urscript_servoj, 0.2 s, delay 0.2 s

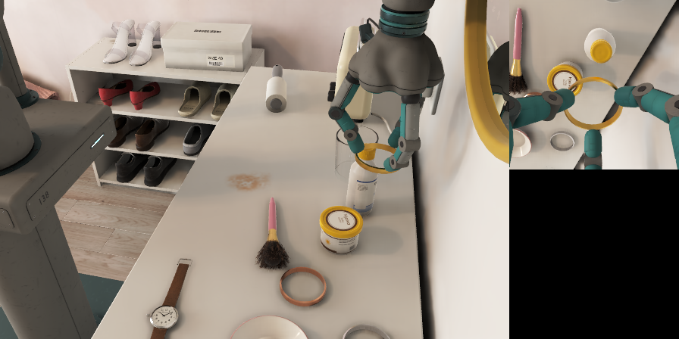R joints -10 35 9 61 0 74 15, 698 51 177, 0 -1 -100, 100 -8 0, 53, tips 0 -35 178, 33 17 178, -32 17 178. Camera 652 -564 568, -20 78 -59, 97 23 -2
servoj([-0.1781, 0.6172, 0.1518, 1.0728, -0.0060, 1.2977, 0.2645])
rq_move(182)
set_thumb([0.000, -0.035, 0.178])
set_index([0.033, 0.017, 0.178])
set_middle([-0.032, 0.017, 0.178])

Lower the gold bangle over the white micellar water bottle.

servoj([-0.2663, 0.5804, 0.1562, 1.1000, -0.0009, 1.3076, 0.3504])
rq_move(203)
set_thumb([0.000, -0.024, 0.174])
set_index([0.015, 0.008, 0.170])
set_middle([-0.014, 0.008, 0.170])
